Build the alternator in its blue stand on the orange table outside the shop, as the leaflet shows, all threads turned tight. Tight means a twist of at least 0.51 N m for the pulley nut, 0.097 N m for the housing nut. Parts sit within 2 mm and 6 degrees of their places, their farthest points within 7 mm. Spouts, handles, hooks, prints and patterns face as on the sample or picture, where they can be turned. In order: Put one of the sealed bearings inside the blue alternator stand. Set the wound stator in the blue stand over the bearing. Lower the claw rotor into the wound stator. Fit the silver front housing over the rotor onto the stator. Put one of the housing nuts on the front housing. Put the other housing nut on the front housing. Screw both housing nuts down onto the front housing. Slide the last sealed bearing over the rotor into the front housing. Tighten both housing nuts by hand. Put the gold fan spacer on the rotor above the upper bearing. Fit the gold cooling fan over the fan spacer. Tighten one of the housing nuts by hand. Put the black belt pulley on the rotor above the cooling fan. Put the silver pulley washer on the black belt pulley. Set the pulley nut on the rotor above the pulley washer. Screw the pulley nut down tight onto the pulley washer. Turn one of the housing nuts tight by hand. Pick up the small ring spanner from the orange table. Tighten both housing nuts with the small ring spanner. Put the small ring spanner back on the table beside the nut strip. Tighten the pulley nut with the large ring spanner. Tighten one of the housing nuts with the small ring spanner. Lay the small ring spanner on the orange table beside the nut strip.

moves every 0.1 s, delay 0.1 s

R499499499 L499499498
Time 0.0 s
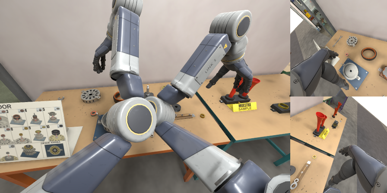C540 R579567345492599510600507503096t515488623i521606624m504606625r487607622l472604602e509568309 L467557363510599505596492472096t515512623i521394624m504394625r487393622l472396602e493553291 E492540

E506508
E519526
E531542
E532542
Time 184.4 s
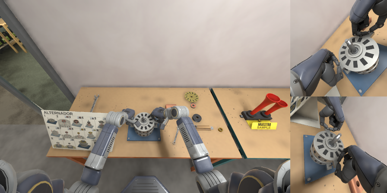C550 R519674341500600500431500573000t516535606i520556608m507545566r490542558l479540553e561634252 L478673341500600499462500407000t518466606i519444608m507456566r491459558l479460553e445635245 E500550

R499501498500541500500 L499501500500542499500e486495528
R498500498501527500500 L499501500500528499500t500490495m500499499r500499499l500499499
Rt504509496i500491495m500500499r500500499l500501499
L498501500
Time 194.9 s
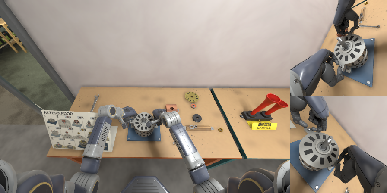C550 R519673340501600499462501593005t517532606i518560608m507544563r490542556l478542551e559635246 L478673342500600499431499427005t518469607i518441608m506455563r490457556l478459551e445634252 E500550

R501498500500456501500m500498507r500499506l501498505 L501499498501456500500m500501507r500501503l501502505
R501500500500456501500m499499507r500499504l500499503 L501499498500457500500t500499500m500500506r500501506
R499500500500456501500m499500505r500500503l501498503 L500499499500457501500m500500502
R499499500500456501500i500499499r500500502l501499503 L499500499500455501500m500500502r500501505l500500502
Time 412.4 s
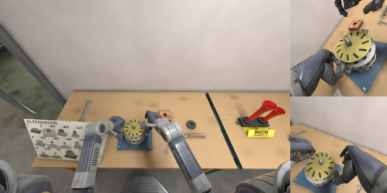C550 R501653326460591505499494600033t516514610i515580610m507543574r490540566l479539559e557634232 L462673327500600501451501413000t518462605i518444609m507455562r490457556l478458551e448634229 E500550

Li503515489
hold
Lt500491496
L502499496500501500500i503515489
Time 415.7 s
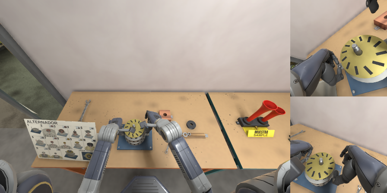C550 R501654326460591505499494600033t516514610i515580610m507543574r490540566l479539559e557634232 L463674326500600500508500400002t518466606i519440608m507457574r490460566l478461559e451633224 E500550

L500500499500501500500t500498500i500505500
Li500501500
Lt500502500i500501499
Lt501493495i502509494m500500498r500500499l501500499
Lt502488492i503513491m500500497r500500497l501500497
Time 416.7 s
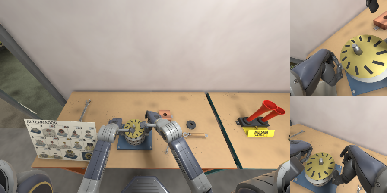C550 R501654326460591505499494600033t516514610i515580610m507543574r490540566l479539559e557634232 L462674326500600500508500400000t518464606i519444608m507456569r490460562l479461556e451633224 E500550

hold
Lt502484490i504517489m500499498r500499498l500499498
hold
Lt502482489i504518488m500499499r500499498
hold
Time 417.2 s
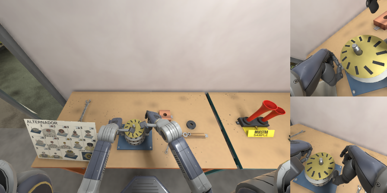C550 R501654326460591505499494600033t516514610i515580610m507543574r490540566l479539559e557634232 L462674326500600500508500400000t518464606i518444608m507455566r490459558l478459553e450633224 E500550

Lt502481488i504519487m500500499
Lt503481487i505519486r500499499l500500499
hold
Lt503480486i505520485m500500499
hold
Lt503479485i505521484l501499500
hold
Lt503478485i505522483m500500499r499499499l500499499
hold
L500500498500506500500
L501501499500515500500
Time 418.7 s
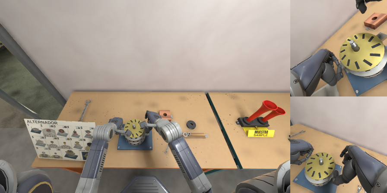C550 R501654326460591505499494600033t516514610i515580610m507543574r490540566l479539559e557634232 L463673327500600500491500400000t519464607i518444609m507455563r489457556l478458551e451633224 E500550

hold
hold
L501501498500510500500
L502501499500517500500
L502501499500513500500
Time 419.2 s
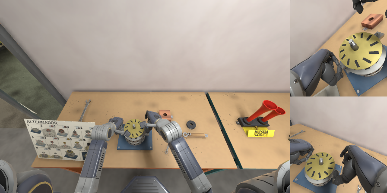C550 R501654326460591505499494600033t516514610i515580610m507543574r490540566l479539559e557634232 L462673327500600500482500402000t519464607i518444609m507455563r489457556l478458551e451633224 E500550

hold
hold
hold
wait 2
L502501498500507500500
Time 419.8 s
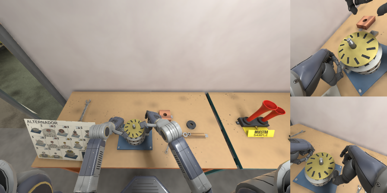C550 R501654326460591505499494600033t516514610i515580610m507543574r490540566l479539559e557634232 L463673327500600500475500403000t519464607i518444609m507455563r489457556l478458551e451633226 E500550

L502501498500513500500
L502501498500510500500
hold
L502501498500502500500
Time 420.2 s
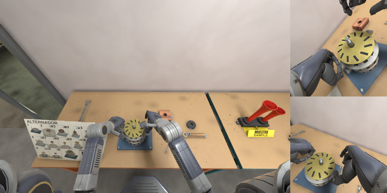C550 R501654326460591505499494600033t516514610i515580610m507543574r490540566l479539559e558634232 L463673327500600500464500407000t520464607i518444609m507455563r489457556l478458551e451633227 E500550

hold
hold
hold
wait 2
L502501497500506500500
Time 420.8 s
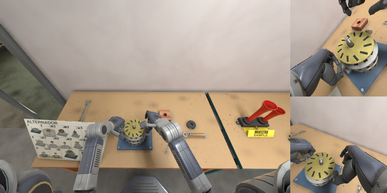C550 R501654326460591505499494600033t516514610i515580610m507543574r490540566l479539559e557634232 L463673327501600500463500407000t519464607i518444609m507455563r489457556l478458551e451633227 E500550

L503501497500511500500t500479484i505522482
L503501497500509500500
hold
hold
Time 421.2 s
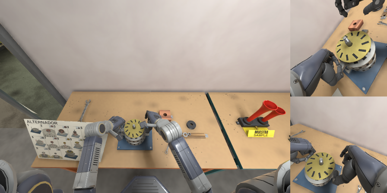C550 R501654326460591505499494600033t516514610i515580610m507543574r490540566l479539559e558634231 L463673327501600501455501411000t520464607i518444609m507455563r489457556l478458551e451634228 E500550

hold
hold
L503501497499506500500
L503501497499510500500
L504501497500508500500
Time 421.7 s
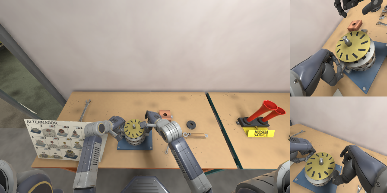C550 R501654326460591505499494600033t516514610i515580610m507543574r490540566l479539559e558634231 L463673327501600500452501412000t519464607i518444609m507455563r489457556l478458551e451634229 E500550

hold
hold
hold
hold
L503501496499499500500
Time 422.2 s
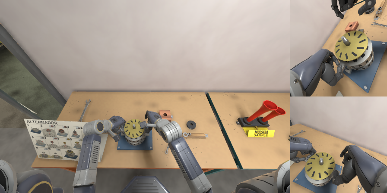C550 R501654326460591505499494600033t516514610i515580610m507543574r490540566l479539559e558634231 L463673327501600501447501415000t519464607i518444609m507455563r489457556l478458551e451634230 E500550

L503501496499491500500
L503501496499484501500
L503501496500488500500
hold
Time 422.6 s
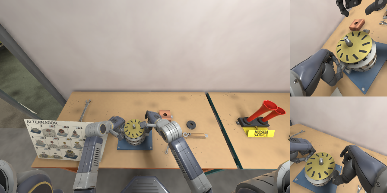C550 R501654326460591505499494600033t516514610i515580610m507543574r490540566l479539559e557634231 L463673327500600500460500408000t518464607i518444609m507455563r489457556l478458551e451634228 E500550

hold
hold
L501499499500500500500
hold
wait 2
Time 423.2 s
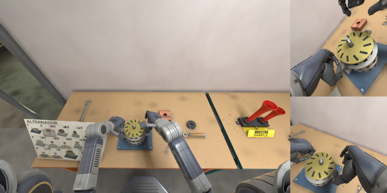C550 R501654326460591505499494600033t516514610i515580610m507543574r490540566l479539559e557634231 L463673327501600500462501407000t518464607i518444609m507455563r489457556l478458551e451633227 E500550

L500499499500500500500
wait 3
L502500498500501501500t501481487i505521484
L503501497t500491495i502511494
Lt500501500i501500500
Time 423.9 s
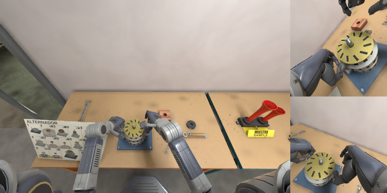C550 R501653326460591505499494600033t516514610i515580610m507543574r490540566l479539559e557634232 L463673327501600500462500407000t518464607i518444609m507455563r489457556l478458551e451633227 E500550

Lt500502500i500498500
Lt500503500i500497500
L501500498500501500500t500505500i499496500
Li499494500m500501504r500501502l500501501
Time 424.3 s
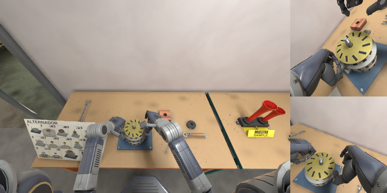C550 R501654326460591505499494600033t516514610i515580610m507543574r490540566l479539559e557634232 L463674326500600500462500408002t517466607i519442609m507455563r489457556l478458551e451633227 E500550

L500499499500500501500i499495499m500500506r500502506l501502505
Li500498499m500500506r500501503l501503504
Lm499500506r501503504l501501505
Lm499501505r501502504l500500503
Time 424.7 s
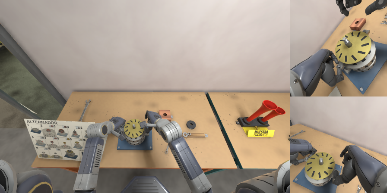C550 R501654326460591505499494600033t516514610i515580610m507543574r490540566l479539559e557634232 L463674326500600500461499408008t517469606i518436608m507456569r490458560l478460555e451633227 E500550

Lr500501505l500500503
L500500499500499500500m500500502
L499500500500494500500
L499500500500489500500l501500501
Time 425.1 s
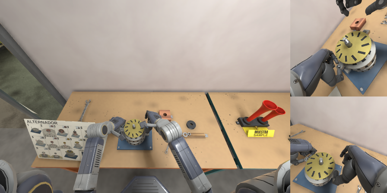C550 R501653326460591505499494600033t516514610i515580610m507543574r490540566l479539559e557634232 L463674326500600500462499408008t517469606i518436608m506457574r490460565l478461558e451633227 E500550

L500499499501487500500
L500499499501488500500
L500499499501492500500
hold
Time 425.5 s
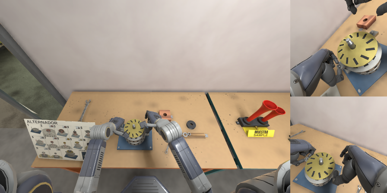C550 R501654326460591505499494600033t516514610i515580610m507543574r490540566l479539559e557634232 L463674327500600500478500402008t517469606i518436608m506457574r490460566l479461559e451633225 E500550

L500500499500500500500
hold
Lt500496500i500504500
Lt500495500i500505500
L499499499i500505500
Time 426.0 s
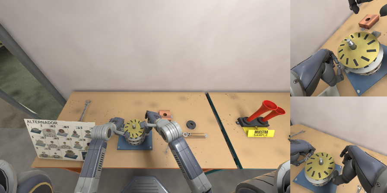C550 R501654326460591505499494600033t516514610i515580610m507543574r490540566l479539559e557634232 L463674326500600500481500402006t517469606i518437608m506457574r490460566l479461559e451633225 E500550

L499500499499501500500i500505500
Lt500499500i501505500
L500500499500500500500t500499500i500503500
Lt501499498i501504498
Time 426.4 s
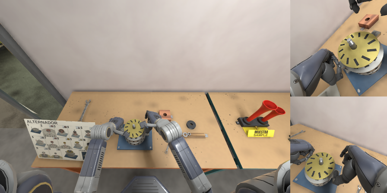C550 R501653326460591505499494600033t516514610i515580610m507543574r490540566l479539559e557634232 L463674327500600499480499402000t517465607i518443608m506457574r490460566l479461559e451633225 E500550

Lm500500499r500500499l500500499
Lt500497498i501505497m500500498r500499498
Lt500496498i501506497m500500497r500500497l500500498
Lt500495498r500500498
Li501507497m500500498r500500498l500500498
Lt500494497i501508496
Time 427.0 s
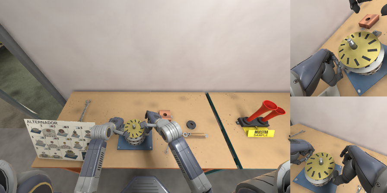C550 R501654326460591505499494600033t516514610i515580610m507543574r490540566l479539559e557634232 L462674327500600500480500402000t518465606i518443608m506456571r490460563l479460557e451633225 E500550

Lt501493497m500500499
Li502509495m500500499r500499499
Lt501492496
Li502510494m500500499r500499499l500499499
hold
Lt501490495i502511493m500500499r500500499
hold
Lt501489494i503512492m500500499r500500499l501500499
hold
Lt501488494i503514492m500500499
hold
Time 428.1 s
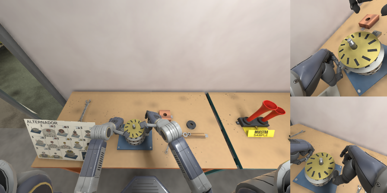C550 R501654326460591505499494600033t516514610i515580610m507543574r490540566l479539559e557634232 L462674327500600500480500402000t518464606i518444608m506456568r490459560l479460555e451633225 E500550

Lt501487493i503515490m500500499r500500499l500500499
hold
L501500498500510500500t502486492i503516489m500499499r500499499
L501500499500523500500
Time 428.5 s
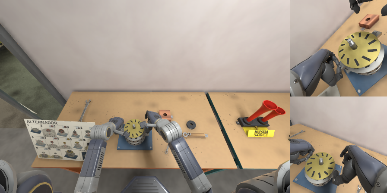C550 R501654326460591505499494600033t516514610i515580610m507543574r490540566l479539559e557634232 L462674327500600500480500402000t517464606i519444609m506456567r490459560l479460554e451633225 E500550

L502500499500521500500t502485491i503517488m500500499r500499499
L502500498500510500500
L502500498500503500500t501483490i504518487m500500499l500499499
L501500498
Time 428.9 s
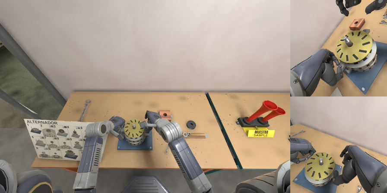C550 R501654326460591505499494600033t516514610i515580610m507543574r490540566l479539559e558634231 L463674327500600500458500409000t518464606i518444609m506456566r490458559l479460553e451634228 E500550

hold
Lt502482489i505519486m500500499r499500499
Lt502481488i505520485
hold
L501500498500504500500t502480488i505521484r500500499l500500499
